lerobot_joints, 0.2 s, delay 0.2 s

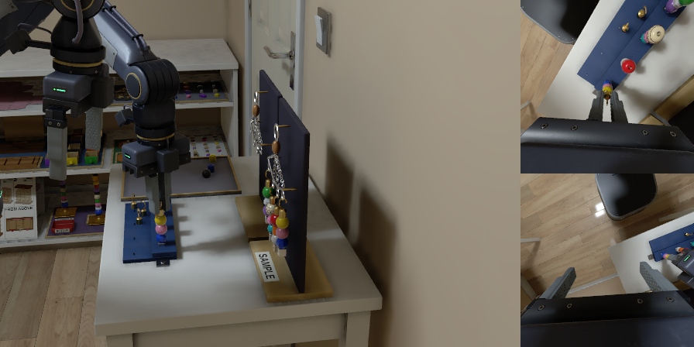R joints 1 7 -4 99 -19 80 18, 377 -312 268, -11 2 -99, 30 95 -2, 110. L joints -30 63 13 70 -31 64 -3, 485 -115 93, 0 0 -100, 84 54 0, 11. Torso joints 515. Base. Camera 486 -1196 594, 15 91 -38, 99 -16 0
{"right_j1.pos": 1.1, "right_j2.pos": 6.8, "right_j3.pos": -4.0, "right_j4.pos": 98.5, "right_j5.pos": -19.3, "right_j6.pos": 80.3, "right_j7.pos": 18.0, "right_grip.pos": 100, "left_j1.pos": -29.5, "left_j2.pos": 63.3, "left_j3.pos": 12.9, "left_j4.pos": 70.4, "left_j5.pos": -30.9, "left_j6.pos": 63.6, "left_j7.pos": -2.7, "left_grip.pos": 10, "t1.pos": 515.4, "forward.pos": 0.0, "left.pos": 0.0, "turn_left.pos": 0.0}

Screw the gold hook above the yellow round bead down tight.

{"right_j1.pos": 1.0, "right_j2.pos": 6.8, "right_j3.pos": -4.0, "right_j4.pos": 98.5, "right_j5.pos": -19.3, "right_j6.pos": 80.3, "right_j7.pos": 18.0, "right_grip.pos": 100, "left_j1.pos": -24.6, "left_j2.pos": 64.9, "left_j3.pos": 22.1, "left_j4.pos": 70.3, "left_j5.pos": -39.9, "left_j6.pos": 66.7, "left_j7.pos": -47.7, "left_grip.pos": 0, "t1.pos": 515.3, "forward.pos": 0.2, "left.pos": 0.0, "turn_left.pos": 0.0}
